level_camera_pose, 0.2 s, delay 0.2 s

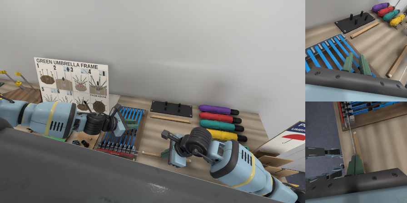R 49 584 193, -48 88 8, 18 1 98, 0. L -93 583 350, 67 64 37, 50 -1 -87, 21. Base. Head 14 49. Camera 639, 0 76 65, 100 0 0
R512646298452588508518501598000 L477646337567564537550499413021 B500500500 E500500

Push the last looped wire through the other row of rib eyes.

R502645300452587509518500598000 L477647337567565537550498413021 E500499
